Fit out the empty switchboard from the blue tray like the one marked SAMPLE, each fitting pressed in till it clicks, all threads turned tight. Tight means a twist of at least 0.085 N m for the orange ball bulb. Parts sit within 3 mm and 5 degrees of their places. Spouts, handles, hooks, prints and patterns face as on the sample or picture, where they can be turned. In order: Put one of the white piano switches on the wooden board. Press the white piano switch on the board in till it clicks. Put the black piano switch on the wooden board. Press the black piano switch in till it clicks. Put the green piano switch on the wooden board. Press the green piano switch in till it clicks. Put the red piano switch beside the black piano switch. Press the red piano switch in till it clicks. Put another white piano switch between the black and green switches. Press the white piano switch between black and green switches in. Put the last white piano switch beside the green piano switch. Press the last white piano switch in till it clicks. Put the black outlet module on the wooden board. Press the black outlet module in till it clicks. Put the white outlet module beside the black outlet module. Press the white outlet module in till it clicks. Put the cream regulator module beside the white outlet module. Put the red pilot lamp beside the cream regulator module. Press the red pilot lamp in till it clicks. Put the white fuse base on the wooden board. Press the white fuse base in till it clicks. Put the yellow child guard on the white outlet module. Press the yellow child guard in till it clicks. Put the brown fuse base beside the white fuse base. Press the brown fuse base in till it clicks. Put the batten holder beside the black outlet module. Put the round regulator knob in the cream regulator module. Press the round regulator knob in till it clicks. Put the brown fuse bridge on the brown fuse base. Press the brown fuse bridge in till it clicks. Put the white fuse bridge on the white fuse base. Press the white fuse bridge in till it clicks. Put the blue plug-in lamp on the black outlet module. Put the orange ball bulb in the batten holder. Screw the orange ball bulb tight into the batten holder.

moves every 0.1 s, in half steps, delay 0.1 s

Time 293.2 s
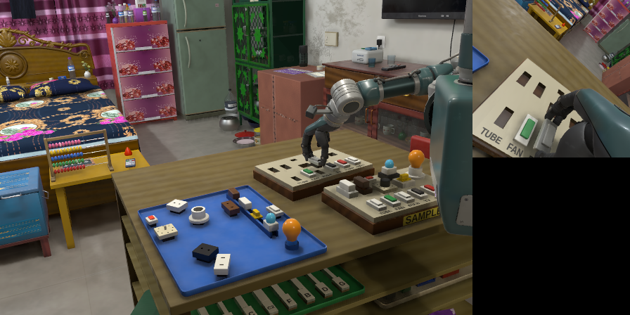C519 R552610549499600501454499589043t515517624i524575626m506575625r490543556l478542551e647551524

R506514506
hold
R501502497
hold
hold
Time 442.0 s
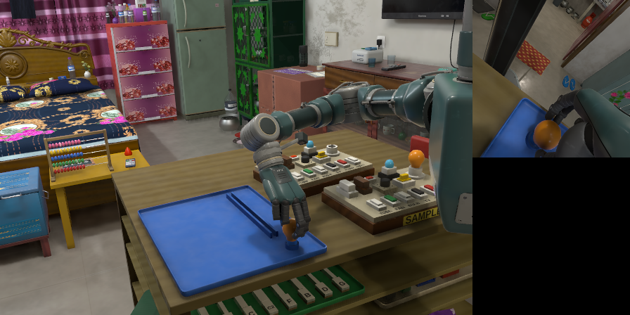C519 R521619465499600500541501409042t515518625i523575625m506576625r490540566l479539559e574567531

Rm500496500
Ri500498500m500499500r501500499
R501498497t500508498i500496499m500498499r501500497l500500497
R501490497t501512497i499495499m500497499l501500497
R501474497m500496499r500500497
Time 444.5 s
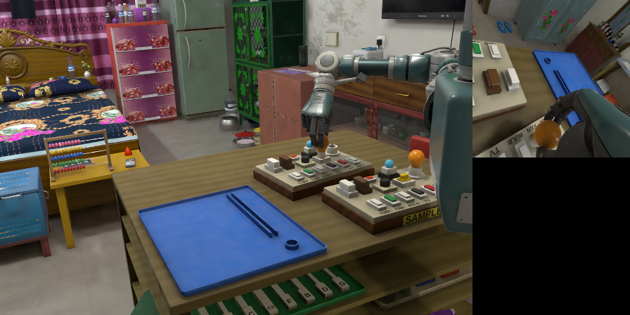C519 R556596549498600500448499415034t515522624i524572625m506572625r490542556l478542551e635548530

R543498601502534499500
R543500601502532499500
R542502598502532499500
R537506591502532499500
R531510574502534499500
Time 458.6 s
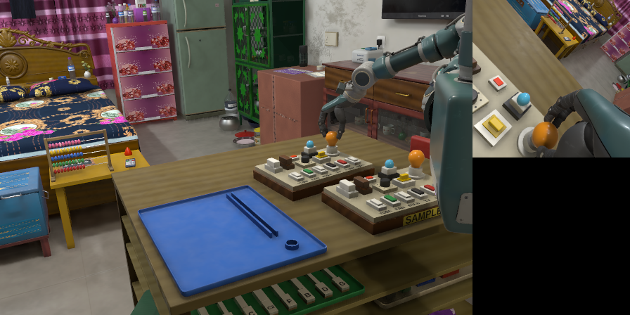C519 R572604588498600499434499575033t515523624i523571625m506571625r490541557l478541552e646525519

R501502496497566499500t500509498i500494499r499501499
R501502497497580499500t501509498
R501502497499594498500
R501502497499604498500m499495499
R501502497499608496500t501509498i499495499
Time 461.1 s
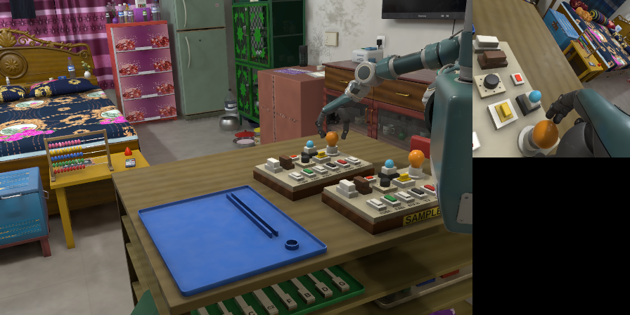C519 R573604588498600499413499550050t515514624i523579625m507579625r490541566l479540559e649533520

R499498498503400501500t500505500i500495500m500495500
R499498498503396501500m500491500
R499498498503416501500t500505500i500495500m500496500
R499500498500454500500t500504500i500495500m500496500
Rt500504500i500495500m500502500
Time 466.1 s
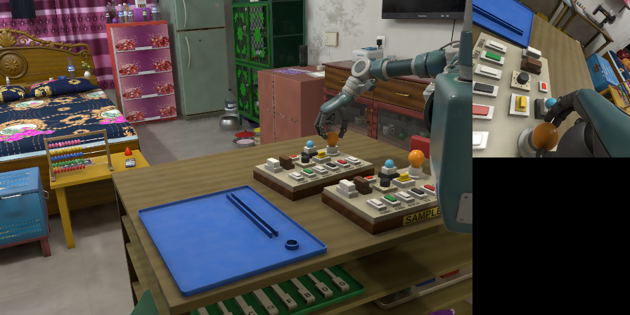C519 R572604588497600499400497499036t515521624i523572625m506572625r490540566l479540559e643543526

R501500497499540498500t501508498i500495499m500496498r500500498l500500498
R503500497499576498500t501513497i499492498m500493497r500500497
R503500497499590498500l501500497
R503500497499584498500t503512498i499492499m499492498r500500497
R502500499500574500500t506511499i499493499m499490498r500500497l501501498
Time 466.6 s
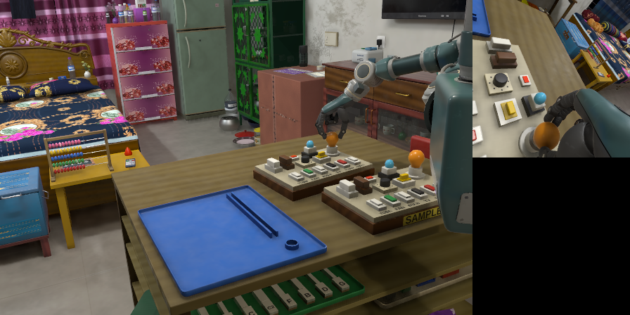C519 R572604588498600499411499545033t511524623i524570625m507573625r490540563l479540557e649536521

R502500499500566500500t509511499l500500498
R504502501499562498500r500500497l500500498
R502502499499558498500
R501504496499558498500t510510498m499493498r500501497l500501498
R501504496499562498500t510509498i498494499m499494498l500501498e469480509
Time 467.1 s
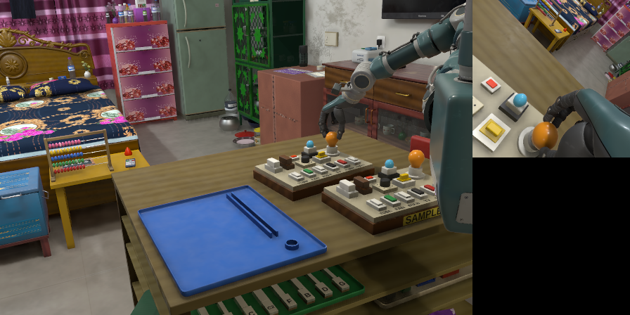C519 R572604588498600499446499584032t511524624i525570625m507571625r491540559l479540554e643519519

R503504497497578499500t509508499i498495499m500495499
R504504499499594498500m500493498r499501499l500501498
R506504500499604496500t502510498i498495499m500491497r499501499
R506502500499606496500
R508502497499576496500t499508498i499499500m499493498r500501499
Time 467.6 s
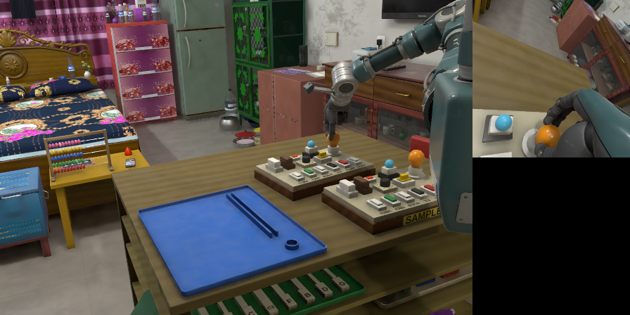C519 R571604588497600499516501599029t519525624i523566624m507572625r490542557l478542551e636520523

R507502495499536496500t499506499i500501500m499494499
R507502495499510498500t499503499i500503500m499495499r500501499
R507502495t499502500i501501500
Rt499501500i500501500
Rm500497499
R503500497t500501500m500499500
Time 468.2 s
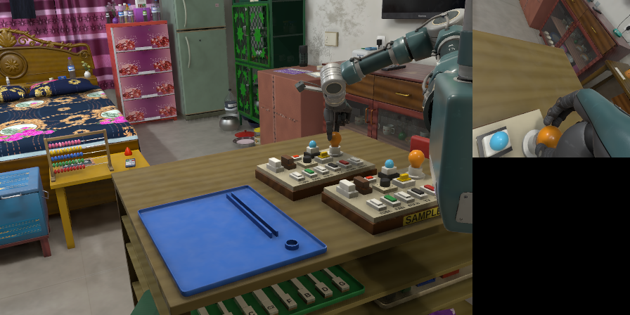C519 R572604588497600500540501592029t518525624i523567624m507571625r490543556l478542551e632526527

R502498495t500500499m500501500
Rt500499500i500501500m500502500
R503498497t499498500i500503500m500503500
R503496497t499497500i500503500m500503500
R501490497t499496500i500504500m500504500
R501476497t498490500i500511501m500508500r500498504l500499504
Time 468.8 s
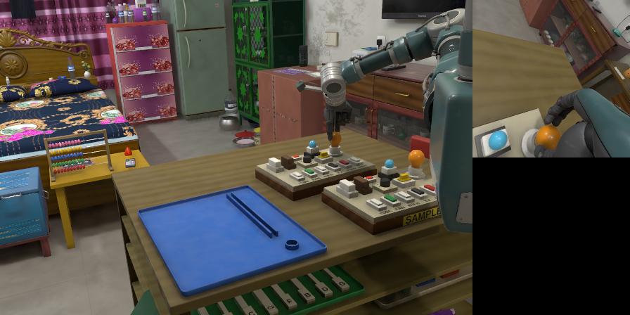C519 R572604588498600499540501592035t518522624i523570624m507575625r490543556l478542551e632526527

R501458496t498487501i500514501m500511500r500499503l500499503
R502438489i501512500m499508500r500498507l501498506
R504424475t498493500i501507500l500499503
R508420452499500498500r500499503
R511426432501500497500r500500502l500500502e524444460
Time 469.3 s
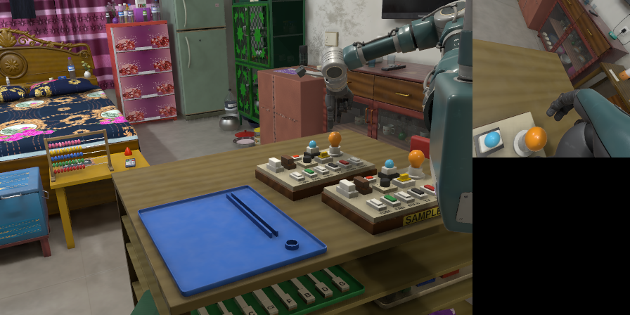C519 R573591585498600500540501592061t516509625i524585625m506586625r490540563l478540556e634520524

R514438416r500500502
R515452414
R514470421499500498500r500500502l500500502
R510484435
R506496453
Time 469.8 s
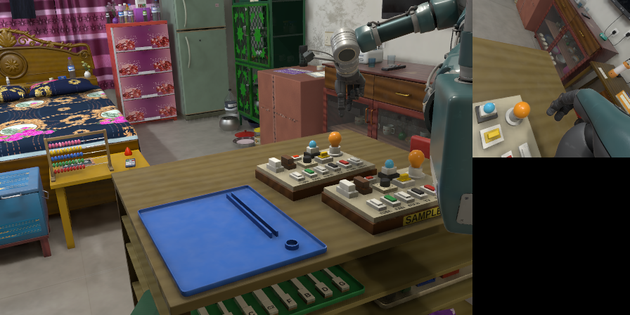C519 R576578566499600501540499592063t515508624i524586625m506586625r490540565l478539559e641508514

R504502471l501500501
R503504486
hold
hold
R499498498
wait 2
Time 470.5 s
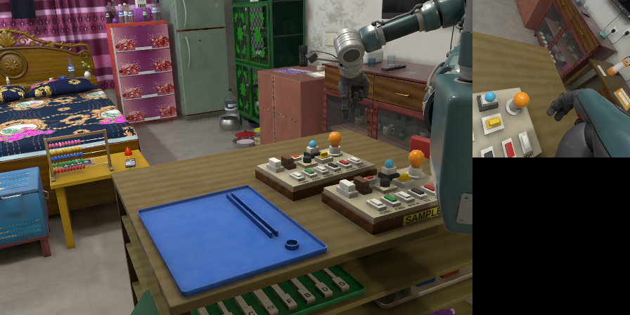C519 R577579561500600500540500592063t515508624i524586625m506586625r490540566l479539560e643506511

hold
R497498497
hold
hold
hold
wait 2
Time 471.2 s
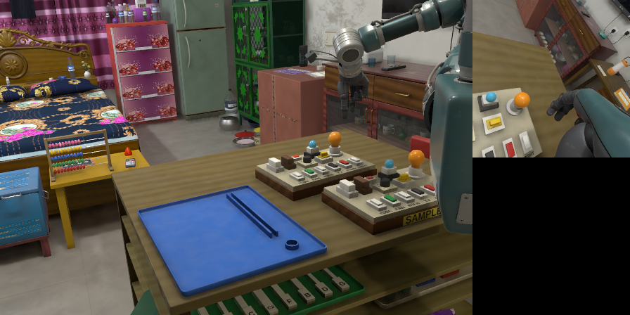C519 R576578561500600500540500592063t515508624i524586625m506586625r490540566l479539560e642507512

hold
hold
hold
hold
hold
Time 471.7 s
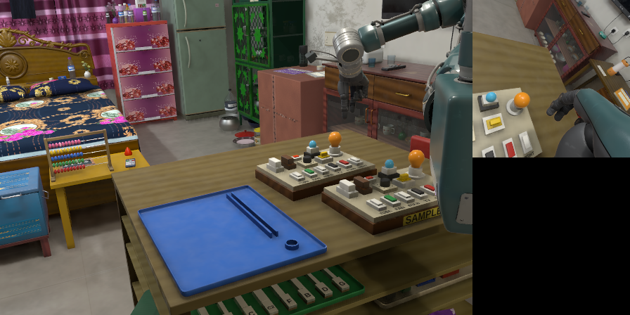C519 R576578561500600500540500592063t515508624i524586625m506586625r490540566l479539560e642507512

done
